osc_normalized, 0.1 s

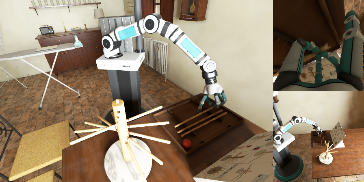R 310 731 43, 35 30 -89, 68 57 46, 6, tips 0 -10 131, 99 -32 140, 6 9 132, -6 9 132, -100 -32 139. Base. Camera 1008 452 589, -80 -24 -55, -24 97 -7

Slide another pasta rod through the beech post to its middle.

[0.001, 0.001, 0.070, 0.000, 0.000, 0.000, 1.00, 0.000, 0.000, 0.000, -0.017, 0.008, 0.009, 0.000, 0.000, 0.000, 0.000, 0.000, 0.000, 0.013, 0.004, 0.008, 0.000, 0.000, 0.000]
